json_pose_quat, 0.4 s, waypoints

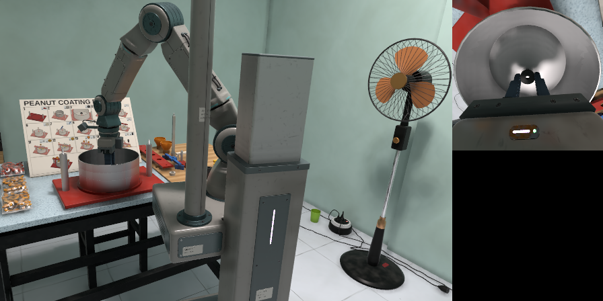R 351 338 72, 1 0 -100, 96 -27 1, 29. Base. Camera -785 360 489, 89 -36 -29, -35 -93 7
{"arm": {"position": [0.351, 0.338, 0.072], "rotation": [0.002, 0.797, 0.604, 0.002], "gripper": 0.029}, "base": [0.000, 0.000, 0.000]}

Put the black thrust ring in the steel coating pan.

{"arm": {"position": [0.351, 0.338, 0.061], "rotation": [-0.001, 0.794, 0.608, -0.001], "gripper": 0.000}}
